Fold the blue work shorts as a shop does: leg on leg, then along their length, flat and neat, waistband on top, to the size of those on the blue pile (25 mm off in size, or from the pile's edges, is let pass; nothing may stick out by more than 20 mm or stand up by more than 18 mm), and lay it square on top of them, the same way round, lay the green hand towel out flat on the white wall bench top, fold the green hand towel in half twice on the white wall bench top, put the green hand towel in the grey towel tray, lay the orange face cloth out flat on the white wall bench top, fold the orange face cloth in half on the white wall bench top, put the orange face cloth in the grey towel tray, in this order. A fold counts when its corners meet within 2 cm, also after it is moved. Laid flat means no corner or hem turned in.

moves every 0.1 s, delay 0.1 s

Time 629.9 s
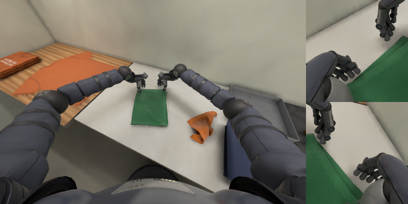C551 R515629386485598491465503594055t515511625i521582626m504582626r487583622l472584610e583584306 L479628385515599492476496403054t515488625i521419626m504418626r487418622l472415609e410573308 E500552

R499513501498510500500e495502501 L498514512
R499520500499505500500 L499521504500499499500
R500515500 L500516500
R500506500
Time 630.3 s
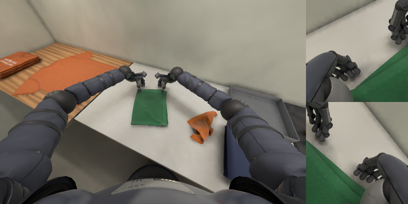C551 R514635386483598491478505597055t515511625i521582626m504582626r487583622l472584610e581586306 L479635389517598491478495403054t515488625i521419626m504418626r487418622l472415609e413576308 E500552

hold
L500499499
R500500499
R500502499501500500500 L500502499501500500500
